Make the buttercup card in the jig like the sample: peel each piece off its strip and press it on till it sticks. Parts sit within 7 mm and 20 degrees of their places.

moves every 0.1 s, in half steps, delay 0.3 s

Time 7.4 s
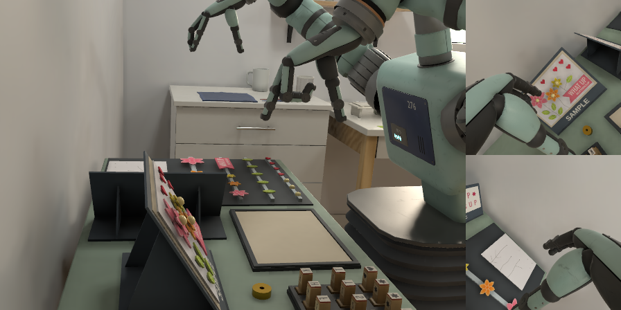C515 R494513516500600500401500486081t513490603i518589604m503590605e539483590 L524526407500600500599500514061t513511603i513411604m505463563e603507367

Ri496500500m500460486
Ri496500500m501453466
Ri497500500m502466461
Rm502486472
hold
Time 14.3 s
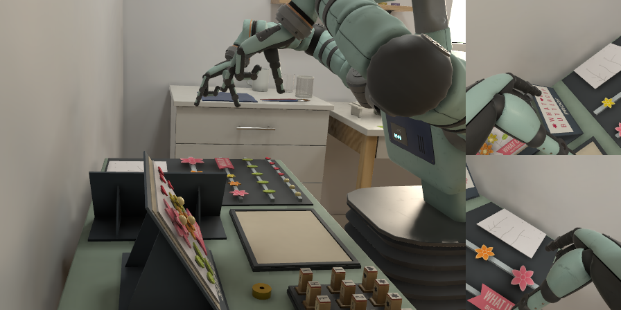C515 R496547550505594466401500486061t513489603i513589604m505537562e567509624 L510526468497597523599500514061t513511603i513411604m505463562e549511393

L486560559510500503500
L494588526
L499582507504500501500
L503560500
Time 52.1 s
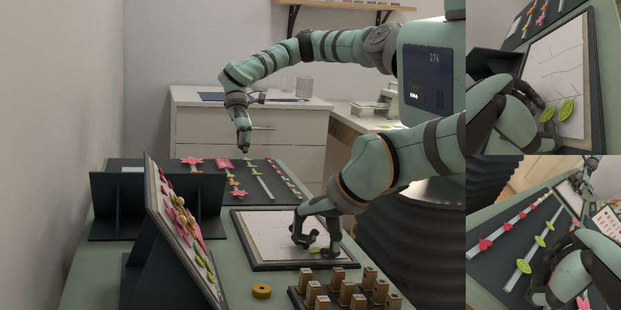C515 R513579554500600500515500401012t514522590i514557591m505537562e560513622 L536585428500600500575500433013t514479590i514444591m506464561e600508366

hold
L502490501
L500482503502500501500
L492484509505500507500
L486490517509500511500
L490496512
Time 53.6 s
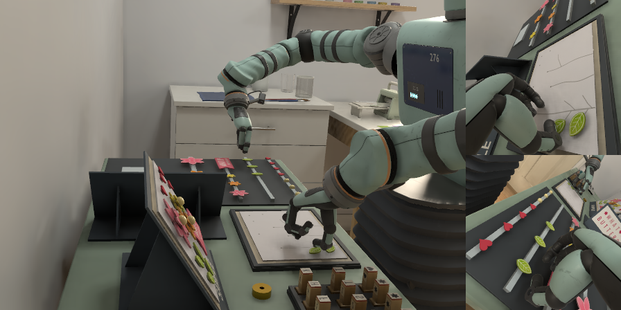C515 R513579554500600500515500401012t514522590i514557591m505537562e560513622 L534582431495600504574507434012t514478590i514444592m506464562e600509366

hold
L503500500
L503506500
L503508500
L502506501
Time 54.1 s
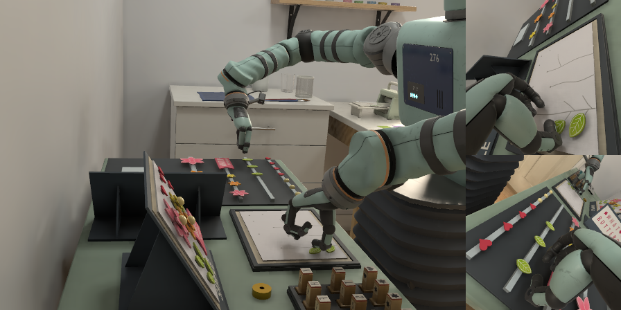C515 R513579554500600500515500401012t514522590i514557591m505537562e560513622 L533583431495600504575507434012t514478590i514444592m506464562e599509366

hold
Lt500500501
hold
hold
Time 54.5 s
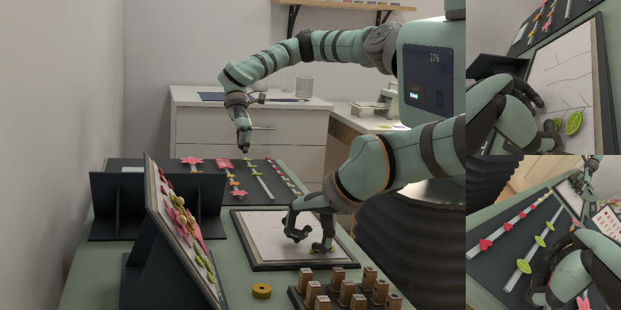C515 R513579554500600500515500401012t514522590i514557591m505537562e560513622 L533584431495600504575507434012t514478590i514444592m506464562e599510366

L503486500t500507502i499494500
L503468500t500510501i499491500
L500442500
L503422500
L504412498t499501500
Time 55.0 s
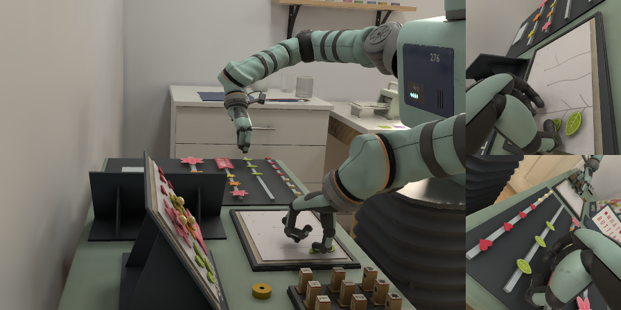C515 R513579554500600500515500401012t514522590i514557591m505537562e560513622 L534582431495600504575507434017t514481591i514441592m506464563e600508366

L505410494500504500500
L507416477498508499500
L511430459497512497500
L518456439498512496500
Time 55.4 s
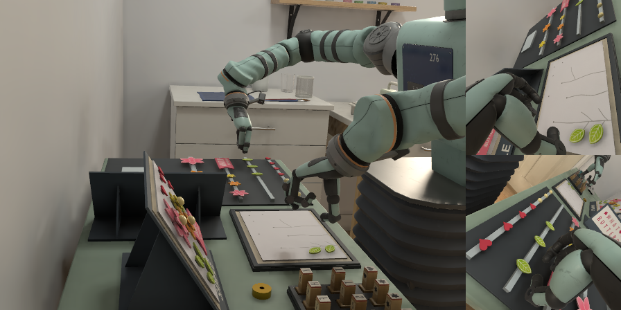C515 R513579554500600500515500401012t514522590i514557591m505537562e560513622 L534568431495600504575507434026t514487591i513435592m506464563e603500366

L522480422498512496500
L524492413498514496500
L524496413497514497500
L521498423497514497500
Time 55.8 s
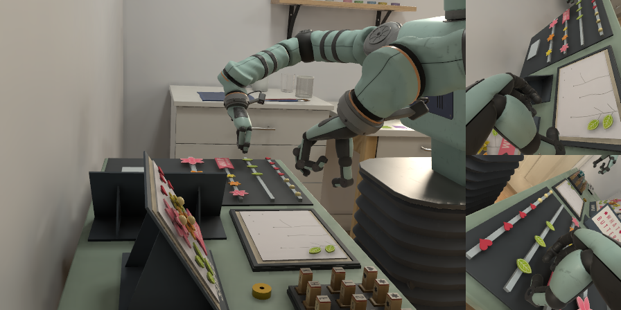C515 R513579554500600500515500401012t514522590i514557591m505537562e560513622 L536554422496600503569504428026t513487591i513435592m506464563e612489367

L517498436497512497500
L511498462497508497500
hold
hold
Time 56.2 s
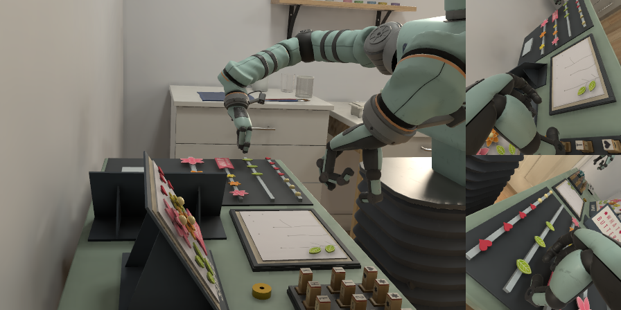C515 R513579554500600500515500401012t514522590i514557591m505537562e560513622 L541553402499600501561502421026t513487591i513435592m506464563e621484369

hold
R514514499
R524528499501502498500
R518526500
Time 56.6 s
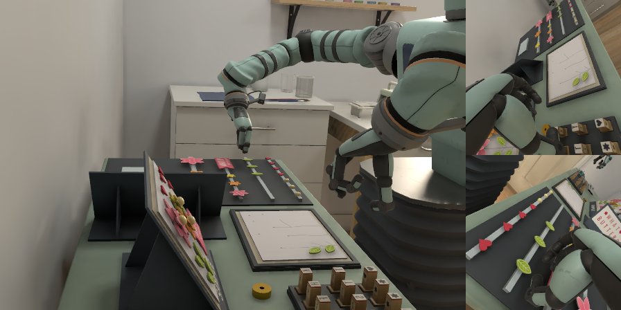C515 R513579554500600500515500401012t514522590i514557591m505537562e560513622 L542553399500600500559500419026t513487591i513435592m506464563e621484369

R507518501
R502508501
hold
hold
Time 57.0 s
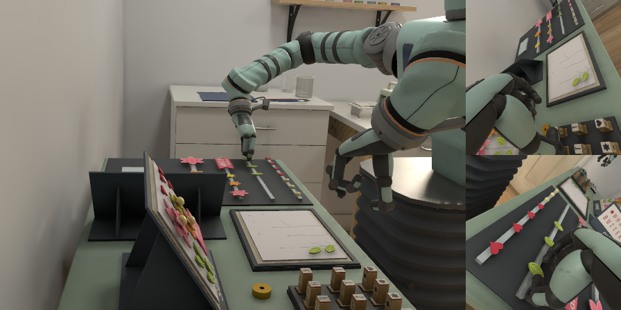C515 R516583554500600501514500401012t514522590i514557591m505537562e561515622 L542553399500600500559500419026t513487591i513435592m506464563e621484369

Rt500503500i500498500
Rt500505500i500496500
R501498498i500496500
Ri500496500
Rt501500500i500497500
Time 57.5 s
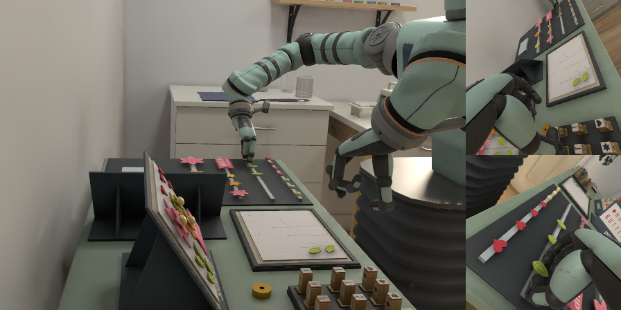C515 R516585554500600500514500401009t514524590i514555591m505537562e561516622 L542553399500600500559500419026t513487591i513435592m506464563e621484369

Rt500499499i500499499
Rt500501499i500498499m500500497
hold
Rt500503499i500497499
Rm500500497
